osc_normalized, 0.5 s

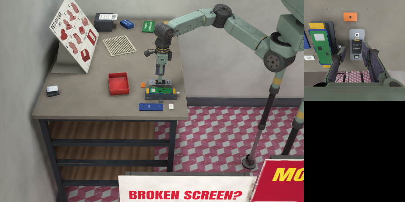R 776 -109 58, 4 -2 -100, -14 -99 1, 45. Base. Camera 1027 1230 1034, -12 -76 -64, -99 14 1

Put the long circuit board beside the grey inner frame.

[0.178, 0.399, 0.085, -0.134, -0.317, 0.018, 0.25, 0.000, 0.000, 0.000]
